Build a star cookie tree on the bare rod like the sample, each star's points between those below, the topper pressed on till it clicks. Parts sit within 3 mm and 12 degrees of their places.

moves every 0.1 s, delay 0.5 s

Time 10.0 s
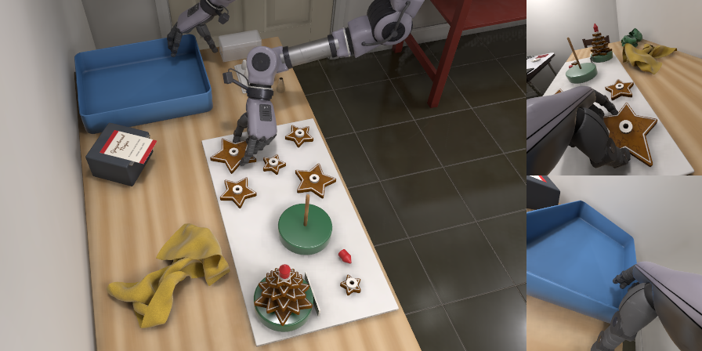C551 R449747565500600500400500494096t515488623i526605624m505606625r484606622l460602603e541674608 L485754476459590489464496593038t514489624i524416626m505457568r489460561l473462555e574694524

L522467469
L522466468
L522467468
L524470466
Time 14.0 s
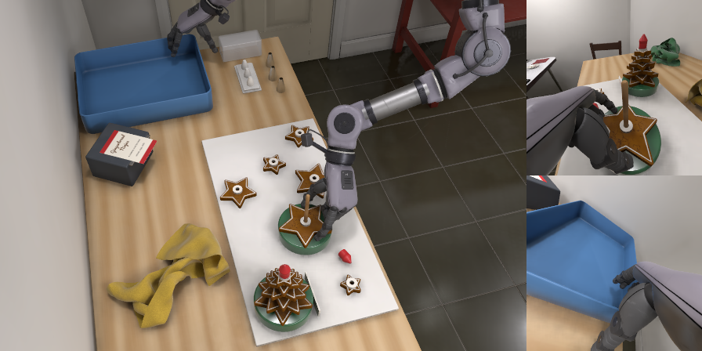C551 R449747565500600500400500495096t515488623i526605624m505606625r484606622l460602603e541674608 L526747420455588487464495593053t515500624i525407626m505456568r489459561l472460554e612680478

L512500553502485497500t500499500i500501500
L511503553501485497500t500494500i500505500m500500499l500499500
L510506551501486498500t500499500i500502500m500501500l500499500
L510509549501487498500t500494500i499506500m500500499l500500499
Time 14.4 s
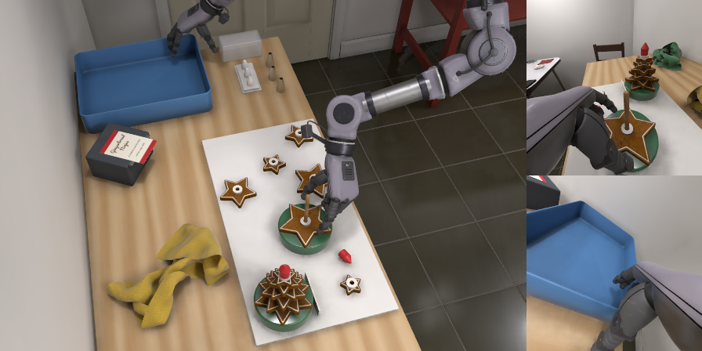C551 R449747565500600500400500494096t515488623i526605624m505606625r484606622l460602603e541674608 L527741423456588485460496591052t515499624i525407626m505456574r489460565l473462558e614678476

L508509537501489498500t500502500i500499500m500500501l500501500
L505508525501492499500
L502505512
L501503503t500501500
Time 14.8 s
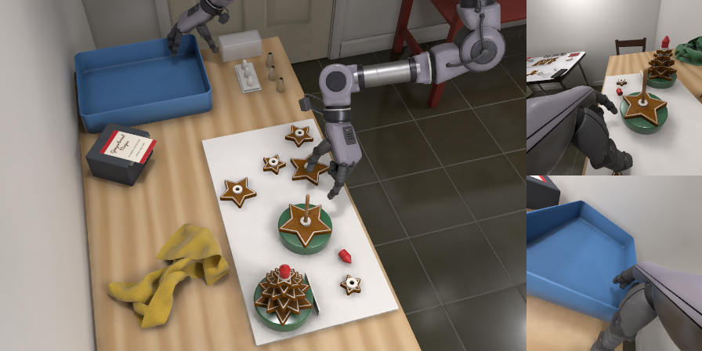C551 R449747565500600500400500494096t515488623i526605624m505606625r484606622l460602603e541674608 L533741445463590478441495580045t515494624i524412626m505456574r489460566l473462559e615686490

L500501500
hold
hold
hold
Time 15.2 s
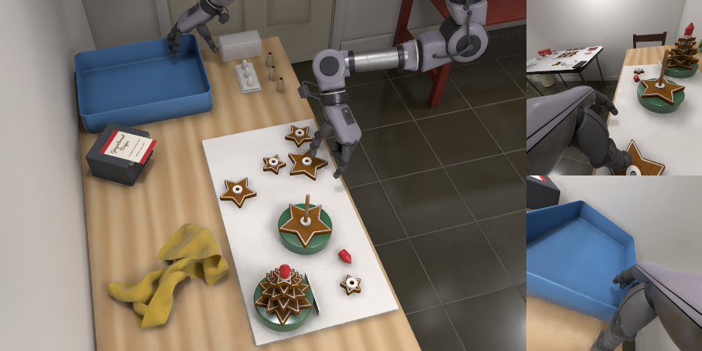C551 R449747565500600500400500494096t515488623i526605624m505606625r484606622l460602603e541674608 L536744459468591474430496571045t515495624i524413626m505457575r489460566l473463559e612693507

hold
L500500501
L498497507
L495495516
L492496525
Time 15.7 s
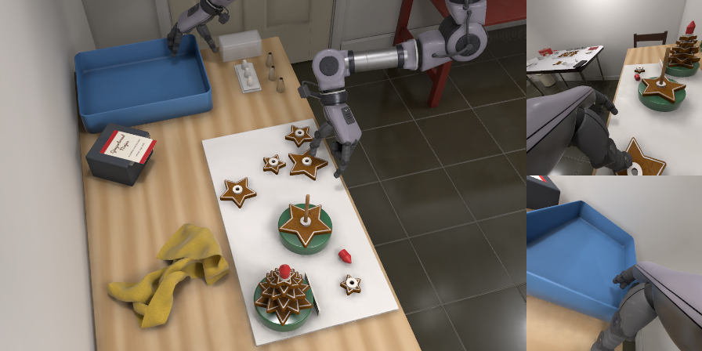C551 R450747565500600500400500494096t515488623i526605624m505606625r484606622l460602603e541674608 L536745459468591474430496571046t515495624i524412626m505456575r489460566l473463559e612693508

L491498528
L493502523
L496505515
L498505507
hold
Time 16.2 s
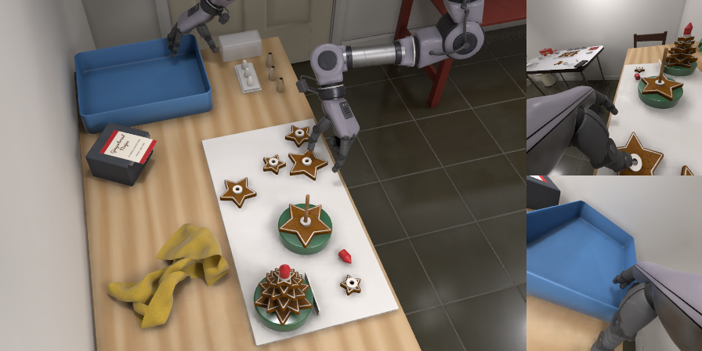C551 R450747565500600500400500495096t515488623i526605624m505606625r484606622l460602603e541674608 L534743463468591474430496571046t515495624i524412626m505456575r489460566l473463559e611694511

hold
hold
L497508496
L493515493
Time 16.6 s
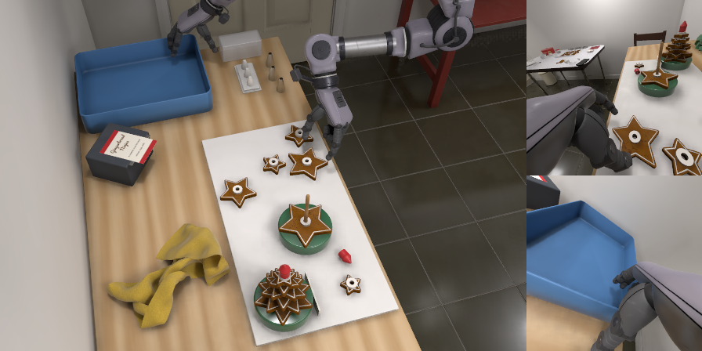C551 R450747565500600500400500494096t515488623i526605624m505606625r484606622l460602603e541674608 L532744472468591474430496571046t515495624i524412626m505456575r489460566l473463559e608696521

L492516493500500499500
L493515495i500502500
L497514497t500496500i500505500
L499512499
L500507500i500505500
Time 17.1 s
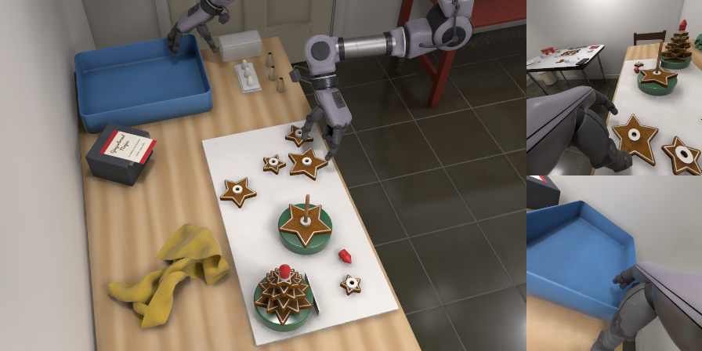C551 R450747565500600500400500494096t515488623i526605624m505606625r484606622l460602603e541674608 L531746472468591474430496571046t515495624i524412626m505456575r489460566l473463559e607696521

L499502500t500497500i500505500
Lt500497500i500505500
Li500505500
L500501500500500500500t500497500i500501500
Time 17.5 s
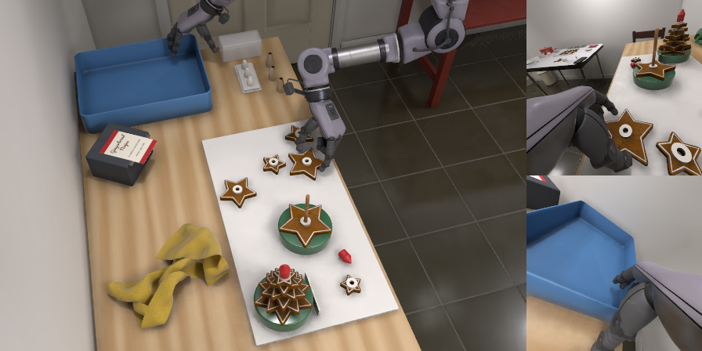C551 R450747565500600500400500495096t515488623i526605624m505606625r484606622l460602603e541674608 L529754469469591474430496571043t515494624i524415626m505456575r489460566l473463559e603696520

Li500504500m500500499
L501499500t500490500i499510499m500500497r500500498l500499498
L501490498t501484499i499517497r500500497l500500497
L500478494500499500500t501483499m500500497
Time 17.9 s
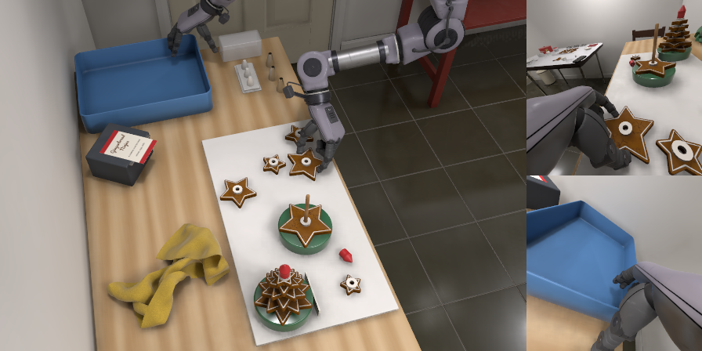C551 R450747565500600500400500494096t515488623i526605624m505606625r484606622l460602603e541674608 L528754469468591474430496572038t515491624i523421626m505456575r489460566l473463559e603696520

L498468483500497500500t502481498i498518496m500500497r500500497l500500498
L497463474500496500500t503481498m500500497r500500497l500500498
L496458468500495500500m500500497l500500498
L496458467500495500500m500500497r500500497l500500498
L496460466500494499500
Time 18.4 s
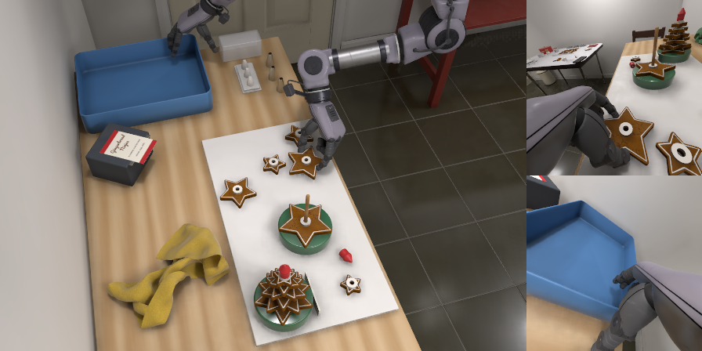C551 R450747565500600500400500494096t515488623i526605624m505606625r484606622l460602603e541674608 L529751469468591474430496571035t514490625i523423626m505456572r489460564l473462557e604696520

L497463463500494499500t503482498m500500497r500499497l500499498
L496467459500494500500
L496474456500494500500m500500497r500499498l500499498
L496483454500494499500
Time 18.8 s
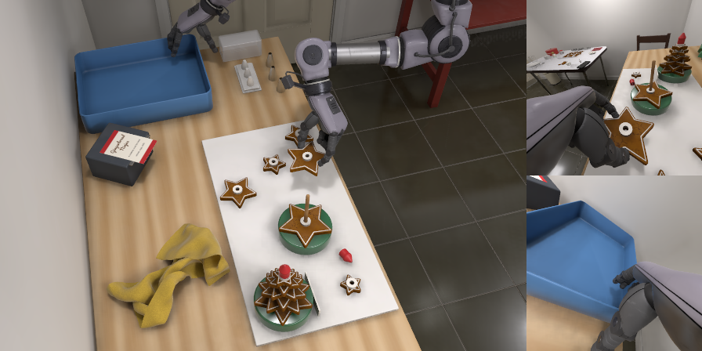C551 R449747565500600500400500494096t515488623i526605624m505606625r484606622l460602603e541674608 L527733456470591472425495566034t514489625i523424625m505456568r489460560l473463554e602693504

L496490453500494499500
L497496463500496500500m500499499r500498499l500499499
L498500474499497501500
L499502488
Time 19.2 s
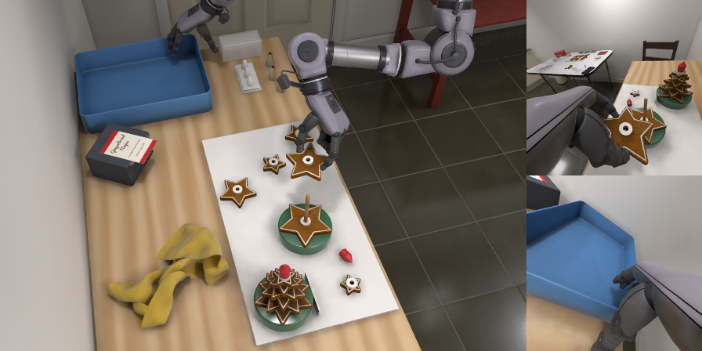C551 R450747565500600500400500494096t515488623i526605624m505606625r484606622l460602603e541674608 L526720441472591470420495560034t514489625i523424625m505456565r488459557l473462553e598688489

L499502497500500500500
hold
hold
hold
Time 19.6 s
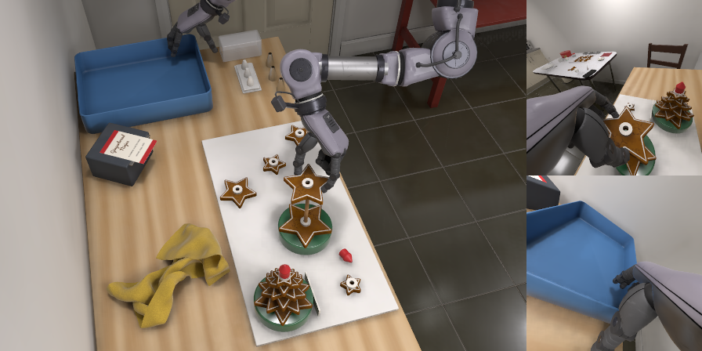C551 R449747565500600500400500494096t515488623i526605624m505606625r484606622l460602603e541674608 L524716423475592468416496554034t514489625i523424625m505456563r488458556l472461551e593679475

L502503501497499503500
L503506503496498505500
L502509503497499504500
L500510501
L500514500t504482498l500499500
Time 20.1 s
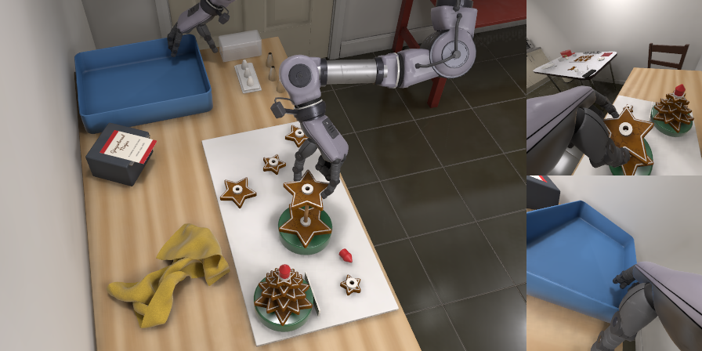C551 R450747565500600500400500494096t515488623i526605624m505606625r484606622l460602603e541674608 L524717421475591468416496553034t514489625i523424625m505455563r488457556l472460551e592678474

L500518499
L500524500
L500529500
L500531500
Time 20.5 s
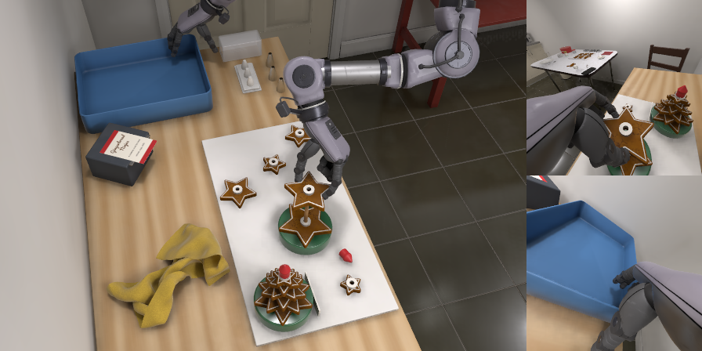C551 R450747565500600500400500494096t515488623i526605624m505606625r484606622l460602603e541674608 L525719421471589464415494552034t514489625i523424625m505455563r488457556l472460551e595679475

L500530500t502486499i499513498
L500525500t501495500i500504500
L501519501t500501500i500499500
L500511500
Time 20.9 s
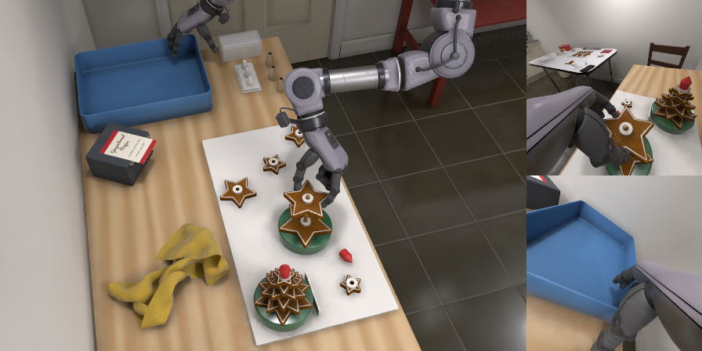C551 R449747565500600500400500495096t515488623i526605624m505606625r484606622l460602603e541674608 L525727421471589464415494552034t515489625i523424625m505455563r488457556l472460551e594682479

L500505500t500501500
Li500499500
Lt500503500i500498500
Lt501506500i501491500m500501503r500501503l500501502
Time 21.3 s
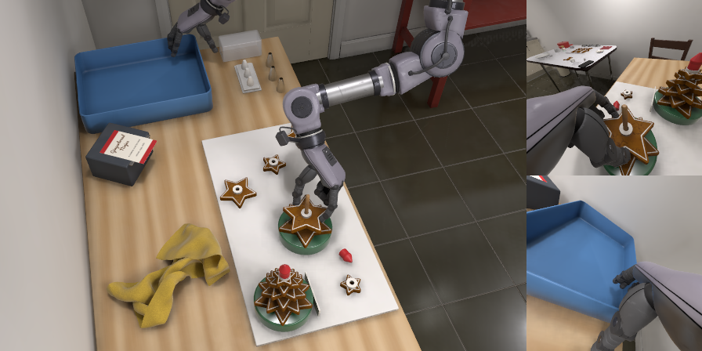C551 R450747565500600500400500494096t515488623i526605624m505606625r484606622l460602603e541674608 L525740421471589464415494552035t515489625i523423626m505455563r488457556l472460551e591685485

Lt501507500i501491500m500501507r500503506l501502505
Lt500504500m500502507r500503506l501503506
L501497501t500499500i500498500m500500506r500502506l500502505
L504488505500501500500m500500505r500500505l500501504
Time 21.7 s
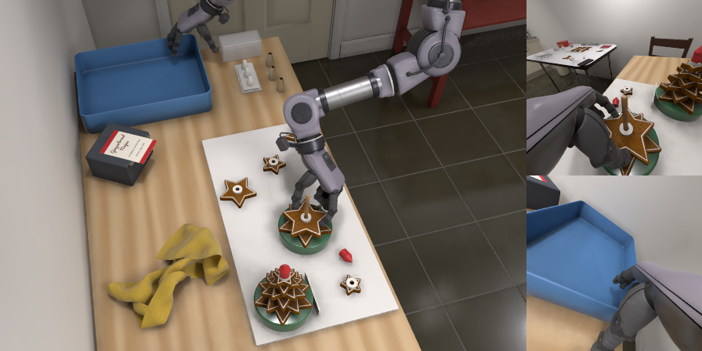C551 R450747565500600500400500494096t515488623i526605624m505606625r484606622l460602603e541674608 L525743421471589464415494552038t515491625i523421626m505455563r488457556l472460551e590686486

L503481512500504500500t500499500i500502500r500500504
L491481522500508499500t500497500i500504500
L475485529501511499500
R499500501 L462490531501513499500
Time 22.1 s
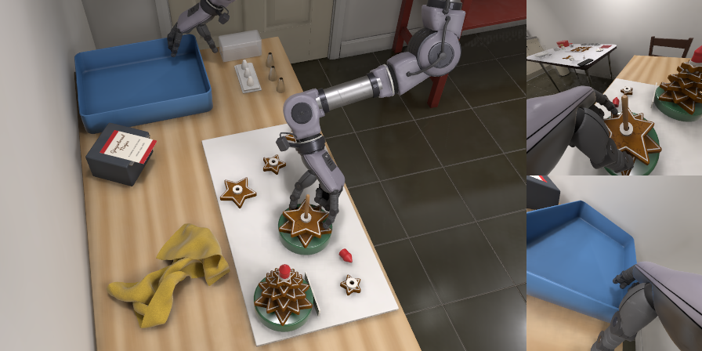C551 R449747565500600500400500494096t515488623i526605624m505606625r484606622l460602603e541674608 L525743422471589464415494552048t515497625i524412626m505457570r489460562l473463557e590686486

L460496527500512499500t500497500
L458503527500512500500t500498500i500504500
L458509526500513500500t500502500i500501500
L461517524500513499500t499500500i500499500
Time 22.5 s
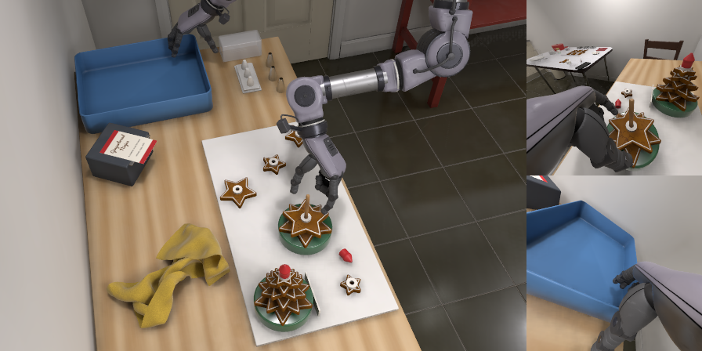C551 R450747565500600500400500494096t515488623i526605624m505606625r484606622l460602603e541674608 L521735430468589468421494561043t515494625i524415626m505457574r489460566l473463559e593687488

L468522520500511499500i500498500
L476521515500509500500t500498500
L485516509500506501500
L494509503
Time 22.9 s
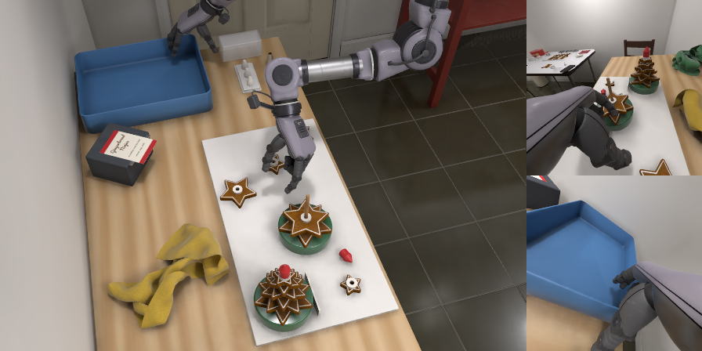C551 R450747565500600500400500494096t515488623i526605624m505606625r484606622l460602603e541674608 L505735441464589473432495573040t515492625i524417626m505457574r489460566l473463559e584690497

hold
hold
hold
hold
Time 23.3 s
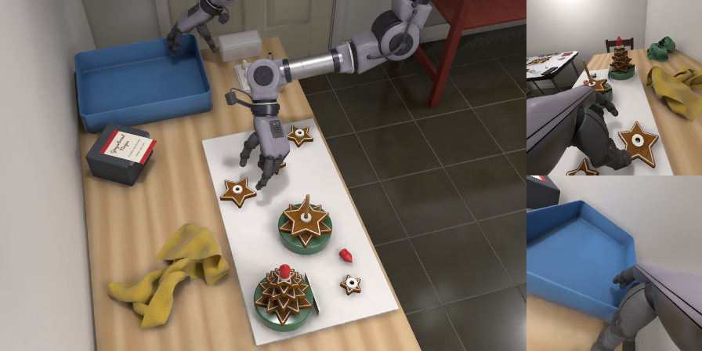C551 R450747565500600500400500494096t515488623i526605624m505606625r484606622l460602603e541674608 L492744449462590479444495583041t515492625i524416626m505457574r489460566l473463559e573691507

hold
L501500499
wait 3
L494507498
L489514495
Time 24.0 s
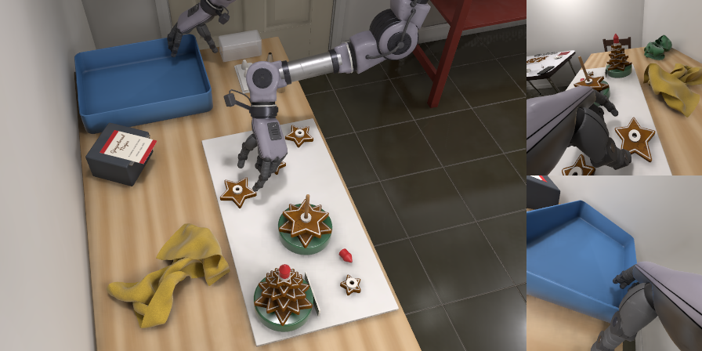C551 R450747565500600500400500494096t515488623i526605624m505606625r484606622l460602603e541674608 L491745449461590479445495583040t515492625i524416626m505457574r489460566l473463559e573691507

L489516495
L493516497t500501500i500502500
L496514499t500498500i500505500
L498511499500501500500
L499507499i500505500
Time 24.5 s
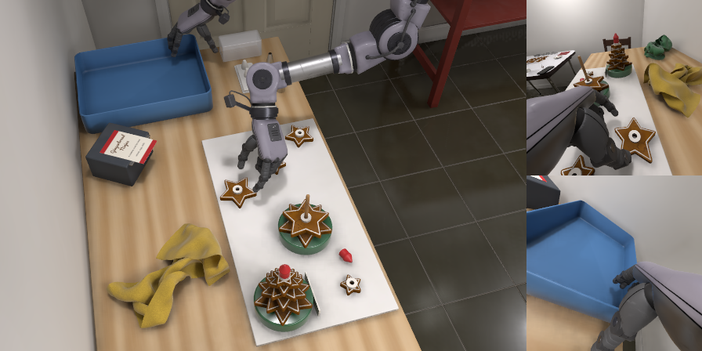C551 R450747565500600500400500494096t515488623i526605624m505606625r484606622l460602603e541674608 L491746449461590479445495583040t515492625i524416626m505457574r489460566l473463559e571690507

Lt500498500i500505500
Li500505500
Lt500497500i500505500
Li500505500
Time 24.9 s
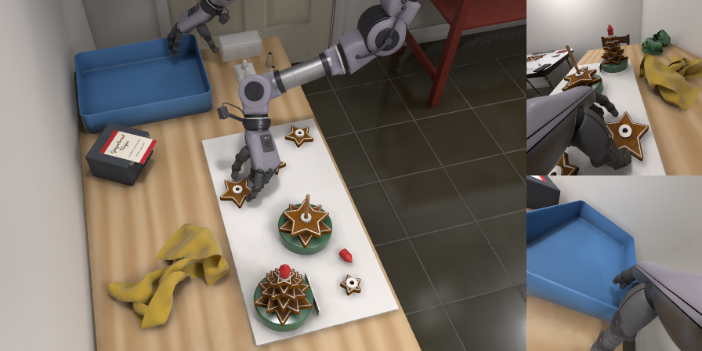C551 R450747565500600500400500494096t515488623i526605624m505606625r484606622l460602603e541674608 L487753447461590479445495583039t515492625i524418626m505457574r489460566l473463559e565688508

Lt500496500i500505500
L501499500t500498499i500504499
L502489499t500491499i499509498m500500498r500500498l500499499
L505477496t501484498i499515496m500500497r500500497l500500497
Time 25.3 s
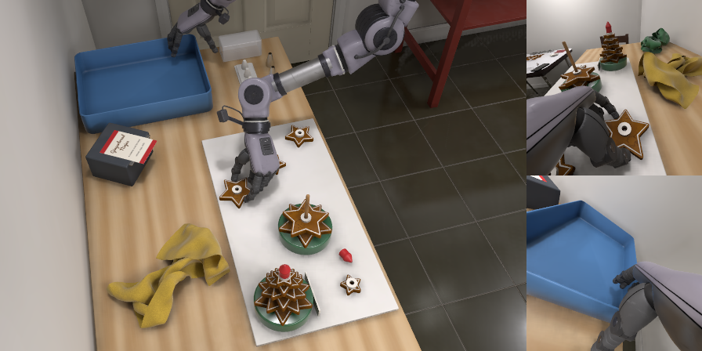C551 R450747565500600500400500494096t515488623i526605624m505606625r484606622l460602603e541674608 L487754447461590480446495584034t515490625i523424626m505457574r489460566l473463559e564688508

L512467489500502500500t502482498i499516496m500500497
L521463484500504500500t502481498i498517496m500500497r500500497l500500498
L526459480500505500500m500500497r500500497l500500498
L526458479500505500500m500500497l500500498
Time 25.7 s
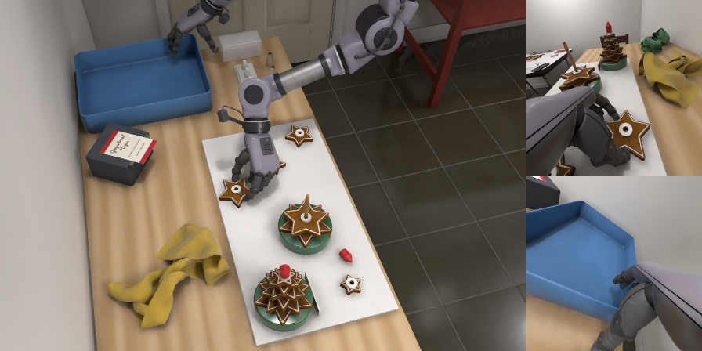C551 R449747565500600500400500494096t515488623i526605624m505606625r484606622l460602603e541674608 L487754447461590480446495584032t515489625i523427626m505457574r489460566l473463559e565688508

L526458479500505500500m500500497r500500497l500500498
L528459478500505499500
L532465476500505499500t504482497i499518495m500500497r500499497l500499498
L534473473500505500500
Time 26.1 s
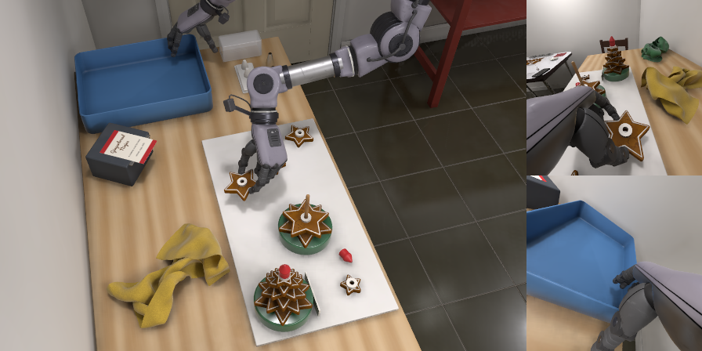C551 R449747565500600500400500494096t515488623i526605624m505606625r484606622l460602603e541674608 L492742443460590481448495585029t514487624i523429625m505457570r489460563l473463556e575690502

L538484470500505500500
L538493470500505500500m500499498r500499498l500499498
L531500477501504500500
L520502485
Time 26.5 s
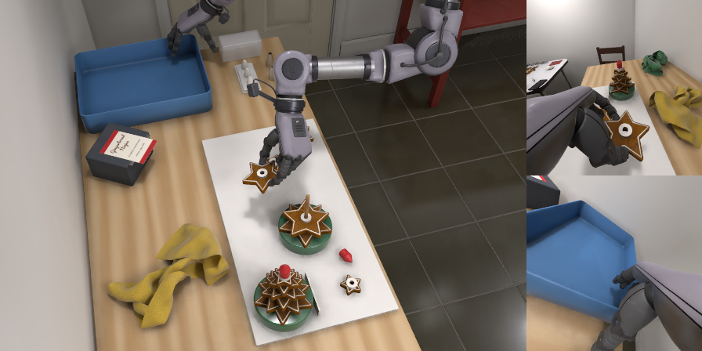C551 R450747565500600500400500494096t515488623i526605624m505606625r484606622l460602603e541674608 L504724434459590484454495589029t514486624i523428625m505457567r489460559l473462554e591686486

L511503492
hold
L500501500
hold
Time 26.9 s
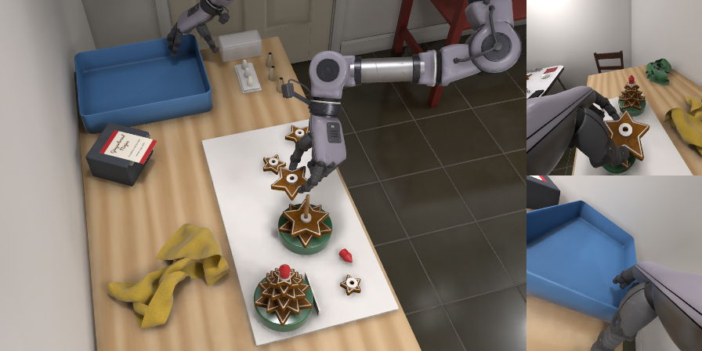C551 R450747565500600500400500494096t515488623i526605624m505606625r484606622l460602603e541674608 L521716421458590486462496592029t515486624i523428625m505456564r488458557l473461552e614658457

hold
hold
L502503500499500504500
L503507501498499507500
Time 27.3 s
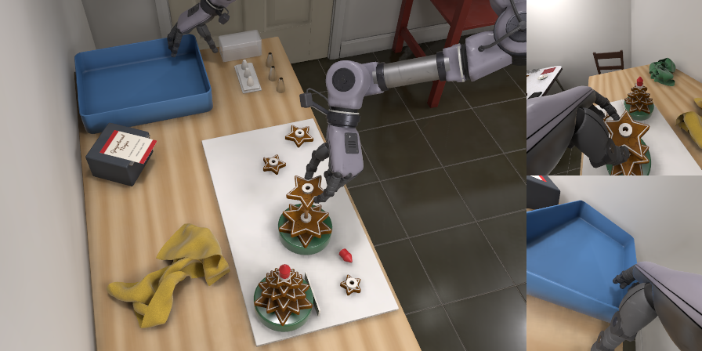C551 R450747565500600500400500494096t515488623i526605624m505606625r484606622l460602603e541674608 L525717418457590488463495593029t515486624i523428625m505456563r488458556l472461551e615651454

L503510501498499505500
L501512501
L500516500
L500522500
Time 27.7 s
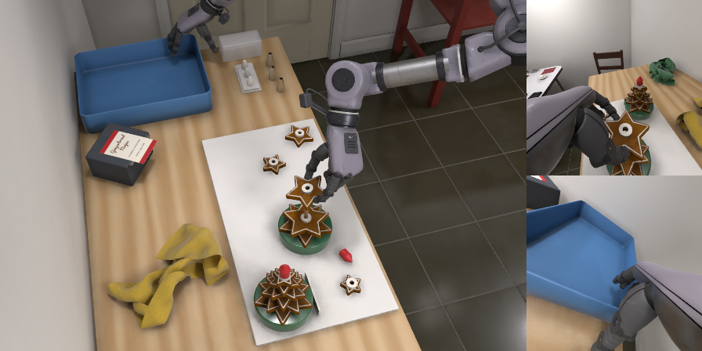C551 R450747565500600500400500494096t515488623i526605624m505606625r484606622l460602603e541674608 L525717418458590488463495593029t515486624i523428625m505456563r488458556l472461551e615651454

L500528500
L500532500t503486499i499513497r500499500l500499500
L500530501t501495500i500504499
L500523501t500501500i500499500r500501500l500501500
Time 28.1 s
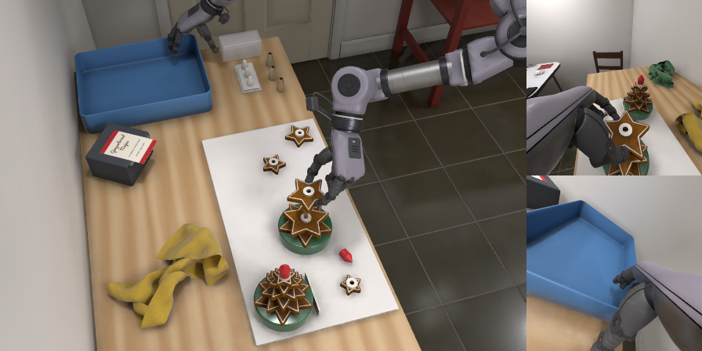C551 R450747565500600500400500494096t515488623i526605624m505606625r484606622l460602603e541674608 L526721419452586486462494592029t515486624i523428625m505456563r488458556l472461551e618656457

L500513500r500501500l500501500
L500506500t500501500
Li500499500
Lt500502500i500497500
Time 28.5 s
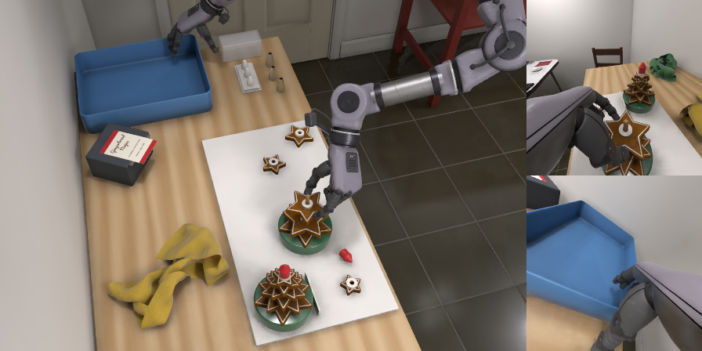C551 R450747565500600500400500494096t515488623i526605624m505606625r484606622l460602603e541674608 L526733418452587486462494592029t515486624i523429625m505456563r488458556l472461551e617670468

Lt500505500i501491500m500501503r500501503l500500502
Lt500507500i501490500m500500506r500501505l500501505
Lt501504500m500501507r500500507l500500506
Lt501500500m500500506r500501506l500501505
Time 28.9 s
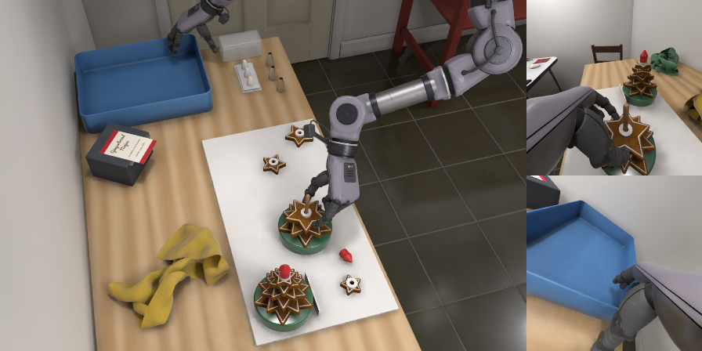C551 R450747565500600500400500494096t515488623i526605624m505606625r484606622l460602603e541674608 L526739419452586486462495593033t515489624i523427626m505456563r488458556l473461551e615675473

L500494501t500497500m500500505r500501505l500501504
L500483503
L501478513501501499500t500497500i500503500m500500503r500500502
L501484533501501498500t500496500i500504500
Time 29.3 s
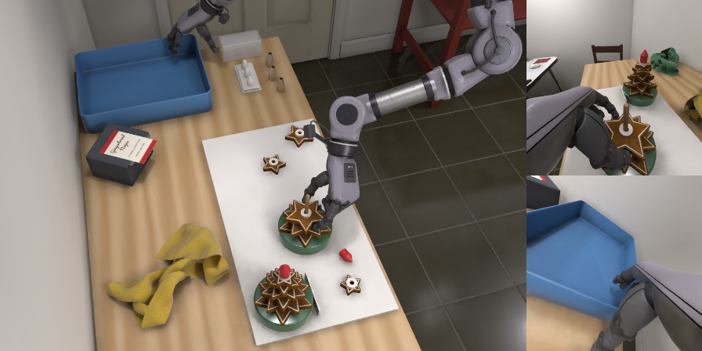C551 R450747565500600500400500494096t515488623i526605624m505606625r484606622l460602603e541674608 L526739419452586485462495593040t515493624i524419626m505456566r488459558l473461553e615675473

L502493549501501498500t500497500m500500501
L502499555501501498500t500497500
L502500555501501498500i500504500m500500499
L502500554501501498500t500501500i500501500
